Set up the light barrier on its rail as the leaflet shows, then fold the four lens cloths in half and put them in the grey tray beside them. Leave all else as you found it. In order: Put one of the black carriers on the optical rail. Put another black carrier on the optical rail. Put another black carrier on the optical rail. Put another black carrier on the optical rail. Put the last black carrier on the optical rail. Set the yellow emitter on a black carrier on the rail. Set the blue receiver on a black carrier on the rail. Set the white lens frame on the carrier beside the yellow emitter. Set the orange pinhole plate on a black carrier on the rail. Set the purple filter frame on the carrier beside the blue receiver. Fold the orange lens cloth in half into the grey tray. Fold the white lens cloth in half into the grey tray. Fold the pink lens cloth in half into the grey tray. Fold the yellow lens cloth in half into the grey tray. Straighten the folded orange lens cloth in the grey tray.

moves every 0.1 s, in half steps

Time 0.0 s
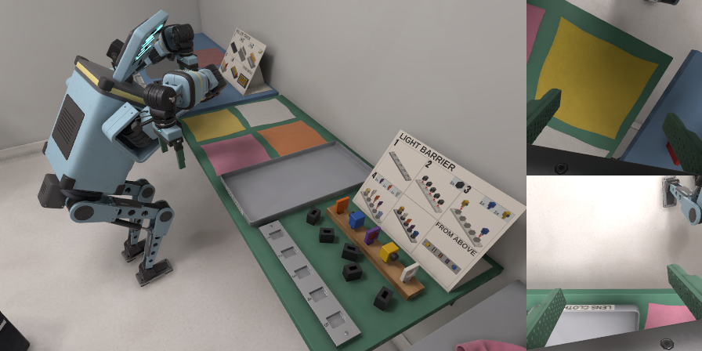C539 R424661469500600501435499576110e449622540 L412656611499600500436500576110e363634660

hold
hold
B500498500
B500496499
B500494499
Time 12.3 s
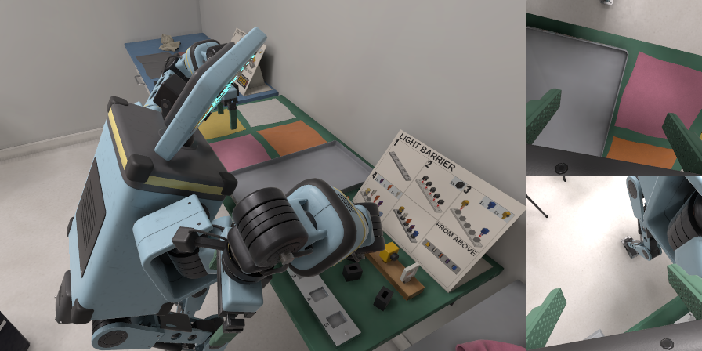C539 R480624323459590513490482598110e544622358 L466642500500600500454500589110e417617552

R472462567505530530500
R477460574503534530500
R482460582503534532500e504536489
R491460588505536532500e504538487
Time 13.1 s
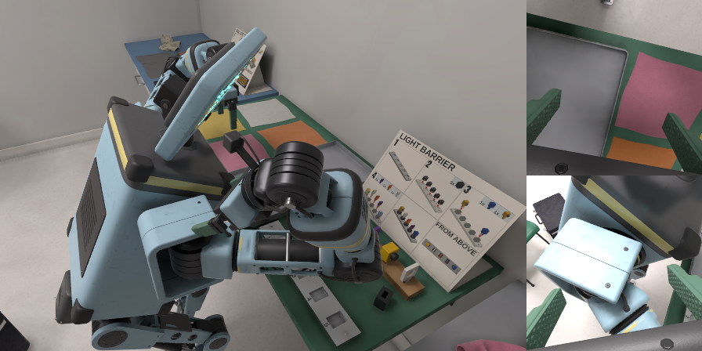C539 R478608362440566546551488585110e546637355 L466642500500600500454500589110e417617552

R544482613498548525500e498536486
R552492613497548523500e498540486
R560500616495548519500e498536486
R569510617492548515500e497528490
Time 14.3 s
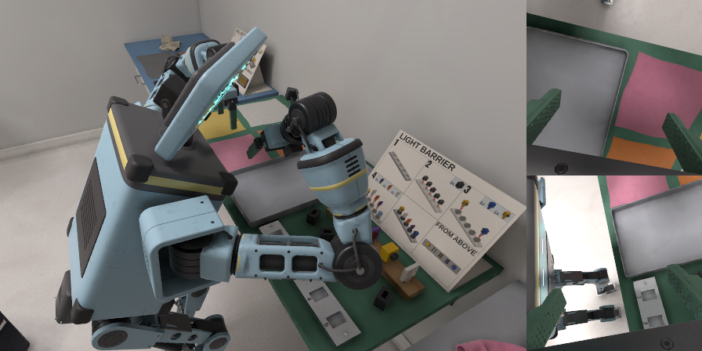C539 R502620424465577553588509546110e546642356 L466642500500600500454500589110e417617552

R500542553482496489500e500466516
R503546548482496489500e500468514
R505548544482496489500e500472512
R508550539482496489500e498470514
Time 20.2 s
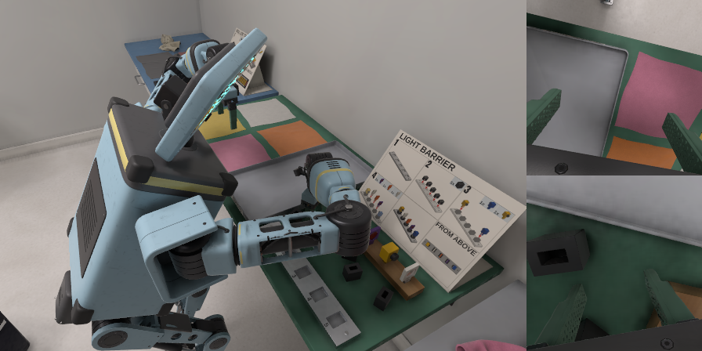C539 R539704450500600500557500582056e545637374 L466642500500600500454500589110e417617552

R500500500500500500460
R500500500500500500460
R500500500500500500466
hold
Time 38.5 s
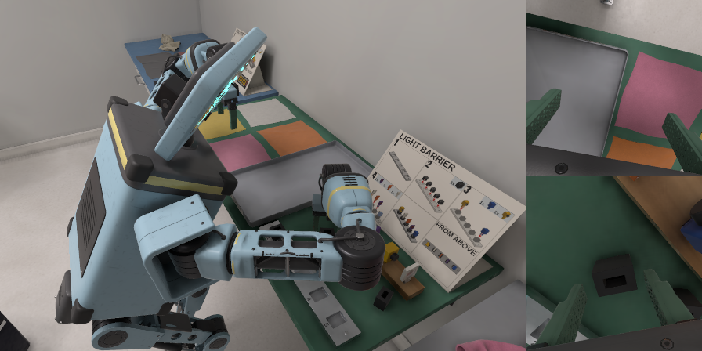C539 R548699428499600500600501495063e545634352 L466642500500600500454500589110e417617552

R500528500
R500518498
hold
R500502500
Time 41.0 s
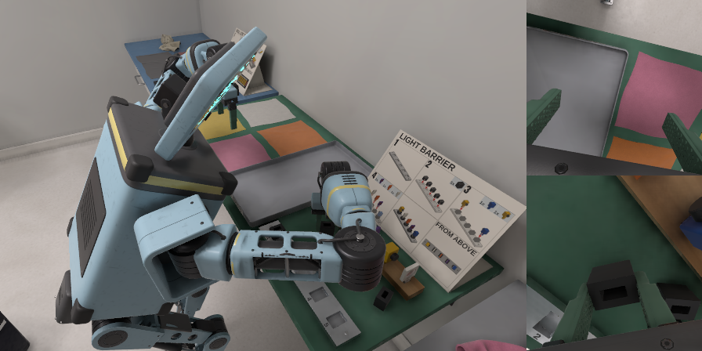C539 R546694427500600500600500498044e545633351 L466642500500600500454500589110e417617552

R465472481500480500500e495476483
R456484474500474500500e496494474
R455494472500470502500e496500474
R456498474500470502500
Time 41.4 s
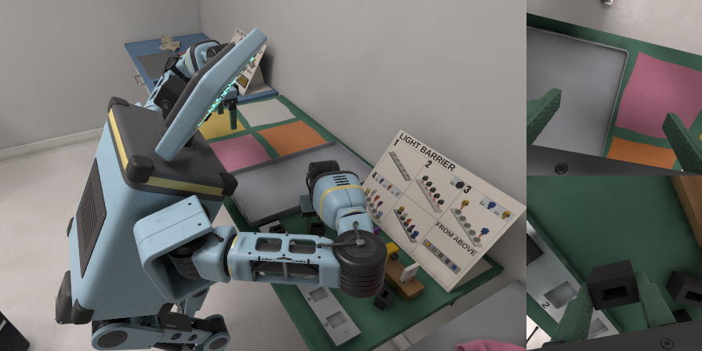C539 R537692422500600501598500518044e544631345 L466642500500600500455500589110e417617552

R458498478500470500500
R458500478498470500500
R458502478498470502500
R456504476500474502500
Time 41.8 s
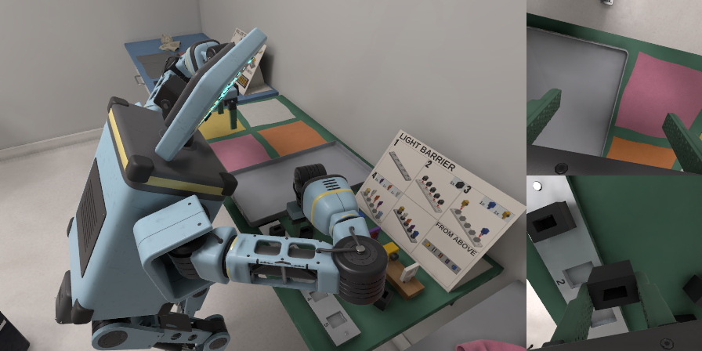C539 R527692417500600500592500540044e543631342 L466642500500600500454500589110e417617552

R456504474500480500500
R458508476500488500500
R465516481
R476520488
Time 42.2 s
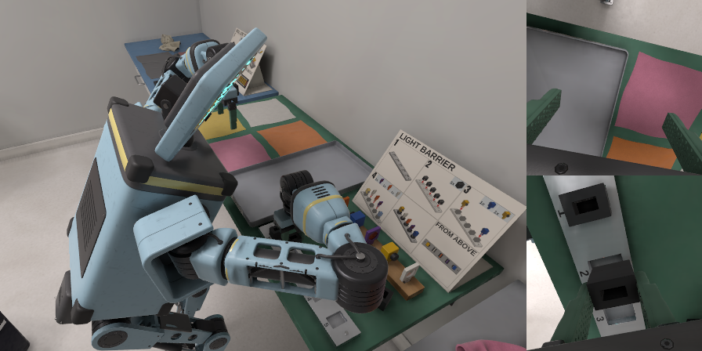C539 R519694412500600500588499547044e543632339 L466642500500600500454500589110e417617552

R487516492
R493508495e500500498
Re500496498
hold
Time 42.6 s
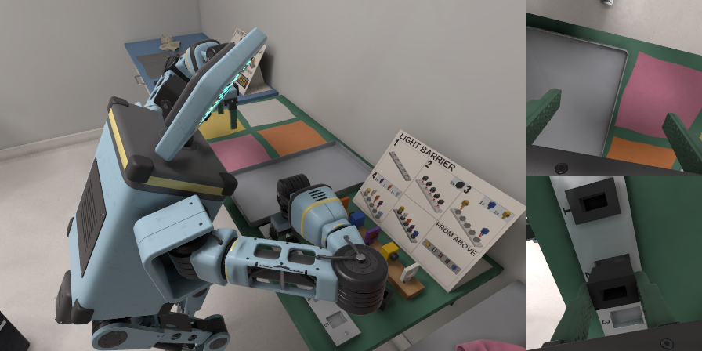C539 R518696411500600500589500547044e543633339 L466642500500600500454500589110e417617552

R500500500
hold
R500502500
R500506500
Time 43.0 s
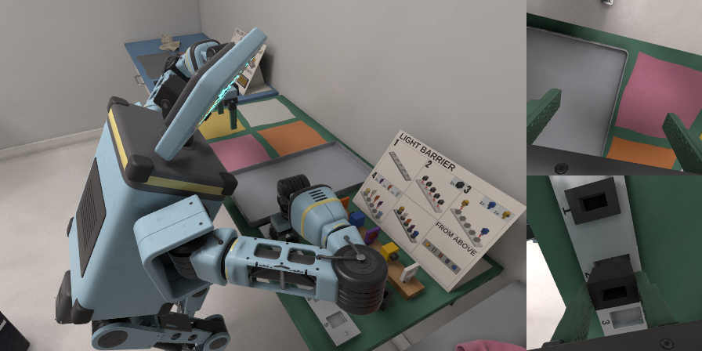C539 R518697411500600500589500546044e543633339 L466642500500600500454500589110e417617552

R500508502500498500500
R500510502
R500510500
R500510500
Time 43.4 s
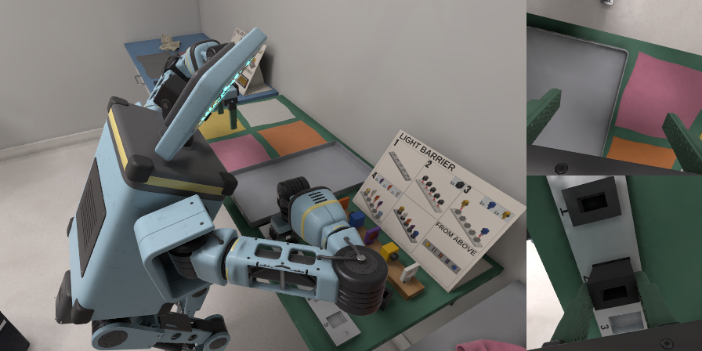C539 R518699412500600500588500547044e543634339 L466642500500600500454500589110e417617552

R500510500
R500510500
R500510500
R500510500
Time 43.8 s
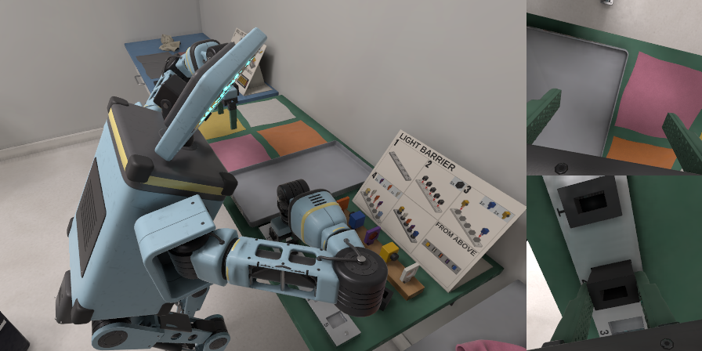C539 R518701412500600500588500547044e543635339 L466642500500600500454500589110e417617552

R500510500
R500510500
R500508500
R500508500
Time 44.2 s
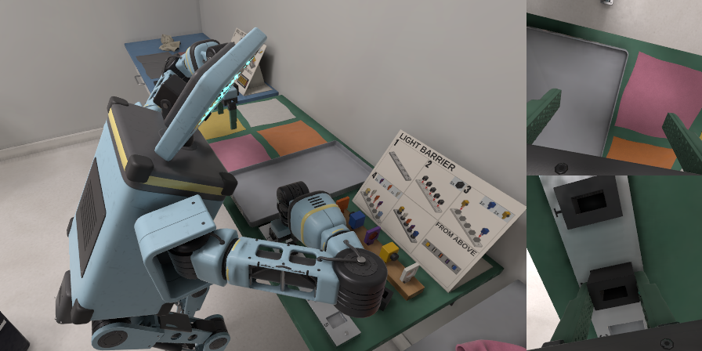C539 R518702412500600500588499547044e543636339 L466642500500600500454500589110e417617552

R500500500
hold
hold
hold
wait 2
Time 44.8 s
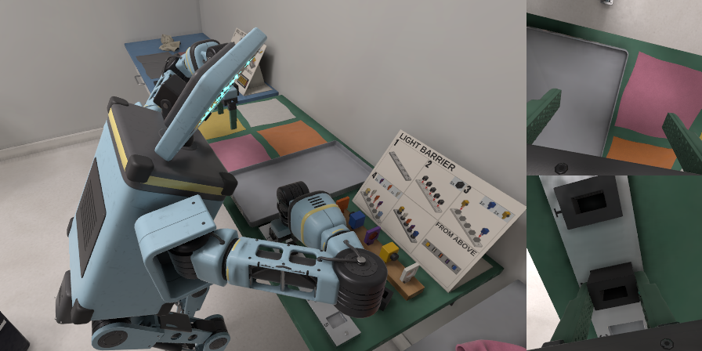C539 R518702412500600500588500547044e543637339 L466642500500600500454500589110e417617552

R500500500500500500515
hold
hold
hold
R500498500
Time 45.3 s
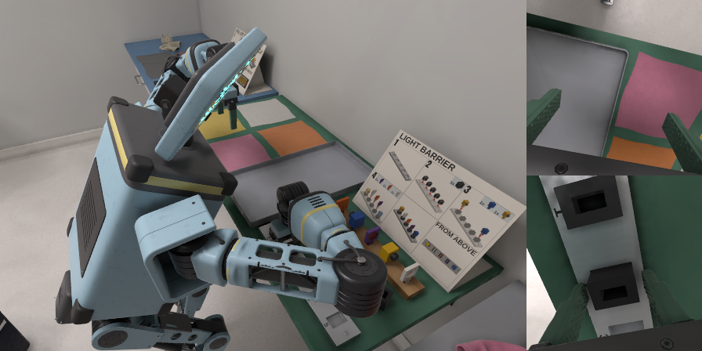C539 R518702412500600500588500547059e543637339 L466642500500600500454500589110e417617552

R500492500
R500482500
R500470500
R510464500500504500500
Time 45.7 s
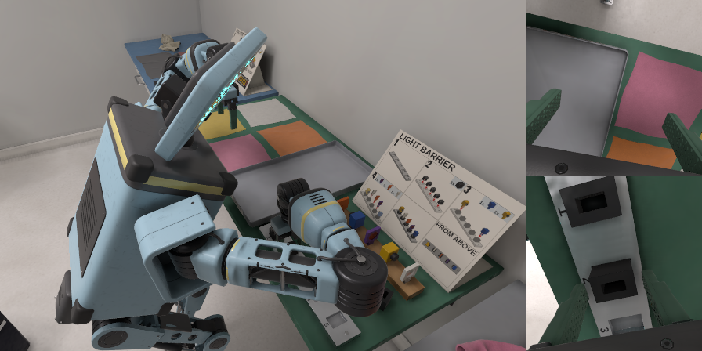C539 R518699412500600500588500547059e543635339 L466642500500600500454500589110e417617552

R526466500500514500500
R542474500500524500500
R551484500500530500500
R553490500500534500500
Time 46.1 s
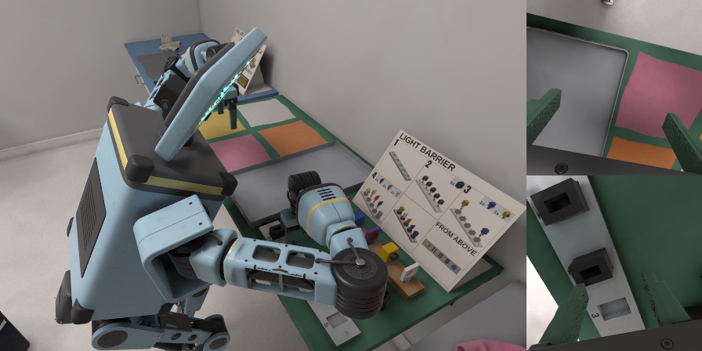C539 R526693412500600500595500533059e542633336 L466642500500600500454500589110e417617552

R553494500500532500500
R555496500500532500500e497492494
R555498500498534500500
R555498500500532498500
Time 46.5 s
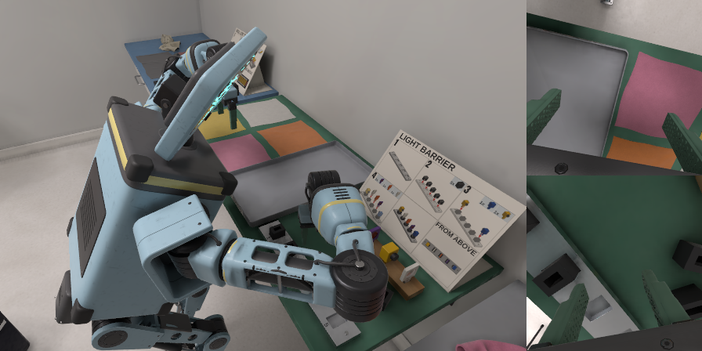C539 R538692412500600500600500508059e541632335 L466642500500600500454500589110e417617552

R557502499500532498500
R559504499500530500500
R559506501500530500500
R559506501500528498500
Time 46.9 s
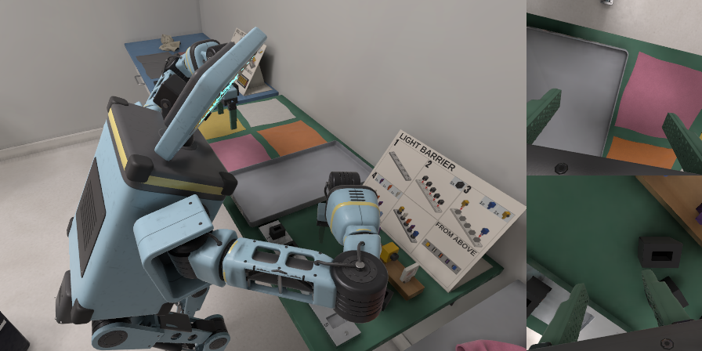C539 R550692412499600500599501484059e542633335 L466642500500600500454500589110e417617552

R559508501500528498500
R553516500500526500500
R542526500500520500500
R530536499500512498500
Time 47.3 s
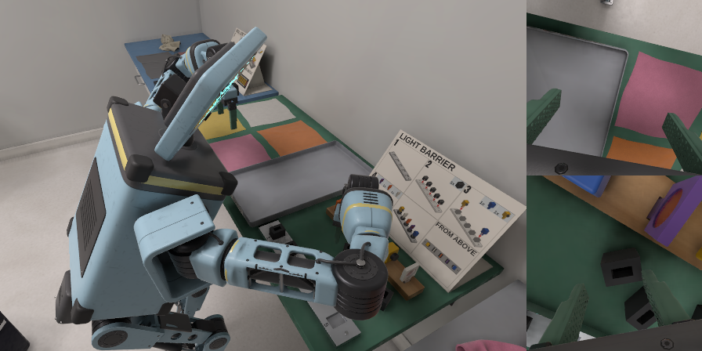C539 R562696412499600500594501466059e542635337 L466642500500600500454500589110e417617552

R514538500e503512508
R504536499e500506502
R500522500
R500512500
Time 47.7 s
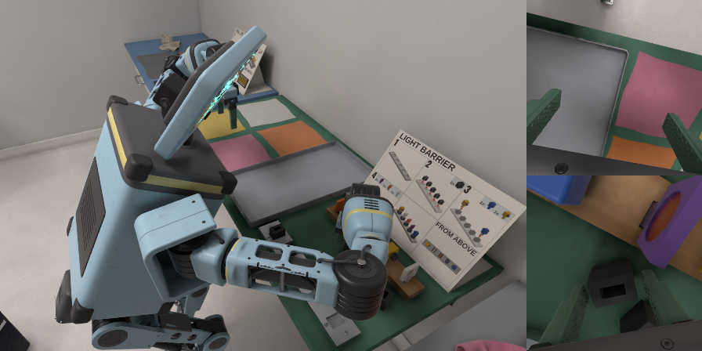C539 R564703412500600500593500464059e543637338 L466642500500600500454500589110e417616552

hold
hold
hold
hold
R500500500500502500494
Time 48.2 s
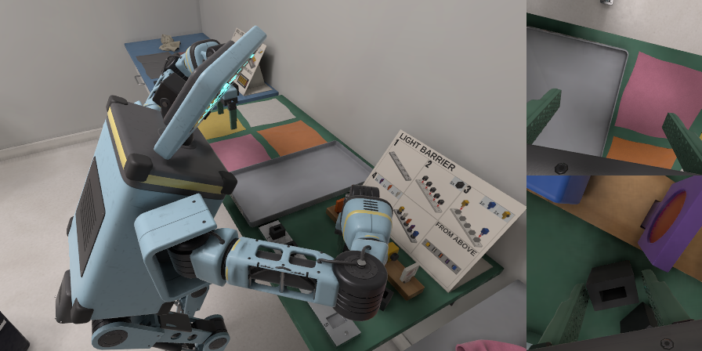C539 R564704412500600500593500464059e543637338 L466642500500600500454500589110e417616552

hold
R500500500500500500494
hold
R500500500500500500494
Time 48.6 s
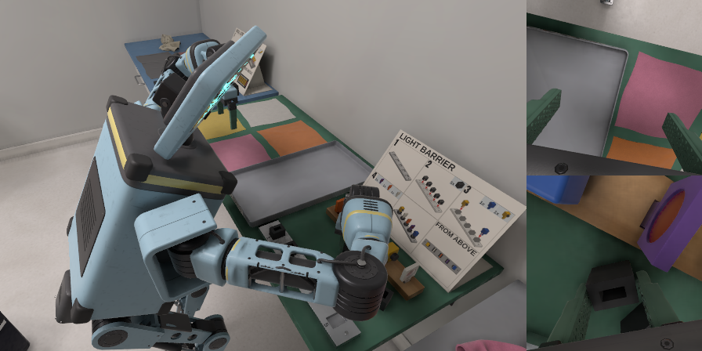C539 R564704412500600500593500463047e543637338 L466642500500600500454500589110e417616552

hold
R500500500500500500494
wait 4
R500496500
R500488500
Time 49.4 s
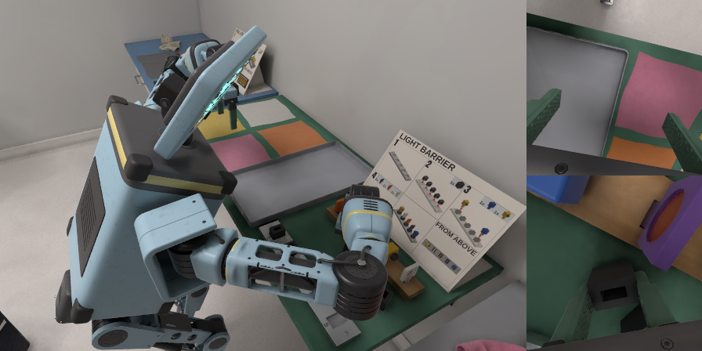C539 R564703412500600500593500463044e543637338 L466642500500600500454500589110e417616552

R500474500
R498464500
R491458495500494500500
R480458491500486502500
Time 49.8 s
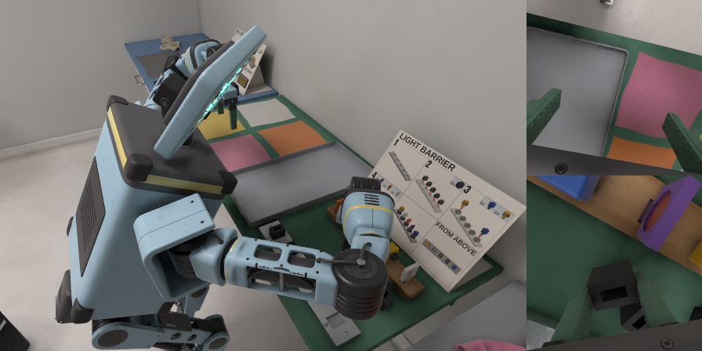C539 R562695411500600500594500466044e542634337 L466642500500600500454500589110e417616552

R470470486500476502500
R463482483500470500500
R461490482500468500500
R460494480500468502500
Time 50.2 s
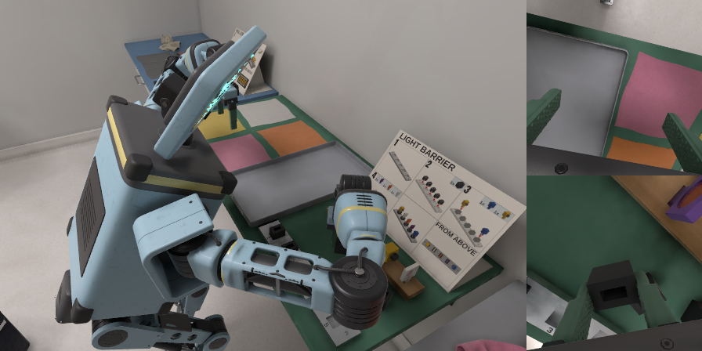C539 R554691407500600500599500488044e540633332 L466642500500600500454500589110e417616552

R463498481498468502500
R465500483498468502500
R467500485500468500500
R469500484500468500500
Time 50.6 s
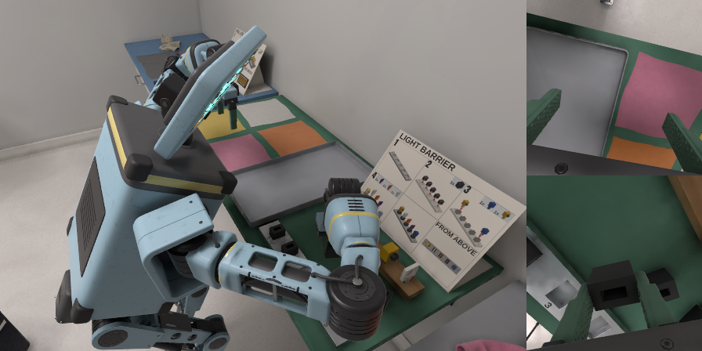C539 R547691404500600500599500513044e539633327 L466642500500600500454500589110e417616552

R469500484500466502500e493494483
R467500485500466502500
R463500483500468500500
R460500480500470500500
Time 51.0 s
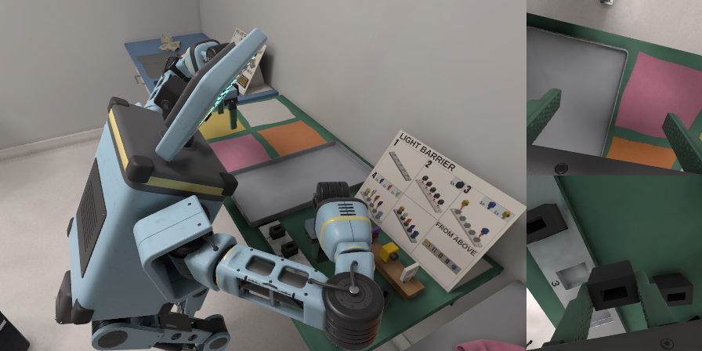C539 R539692400500600500593500538044e537633323 L466642500500600500455500589110e417617552

R454504477500476502500
R452506477500484502500
R457512480
R467518485500498500500
